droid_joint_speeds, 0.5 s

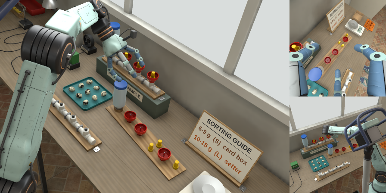R joints -41 20 76 -49 91 -143, 478 181 287, 29 -62 -72, -95 -25 -17, 100, tips 0 -62 147, 49 28 147, -49 28 147. Torso joints 161. Base. Camera -85 -510 927, 53 56 -64, 79 -60 12

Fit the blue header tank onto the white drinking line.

[0.36, 0.32, -0.57, 1.27, -0.23, -0.33, 0.47, 0.000, 0.025, 0.000, -0.010, -0.005, 0.000, 0.010, -0.005, 0.000, 0.000, 0.000, 0.000, 0.000]
